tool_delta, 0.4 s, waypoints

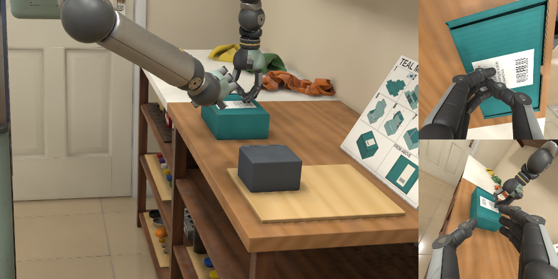R 36 437 1713, 13 25 96, 76 -65 7, 39, tips 0 -29 145, 23 28 147, 0 28 146, -23 28 147. L 136 512 1946, 0 100 0, -99 0 10, 0, tips 0 4 140, 23 4 143, 0 -7 147, -23 4 143. Base. Camera 1489, 2 32 95, 100 -5 0

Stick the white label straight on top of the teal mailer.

R501500500500500500501t500500500i500500500m500500500r500500500 L509529496500500500501t500506502i500494503m500500501r500494503 B500500500
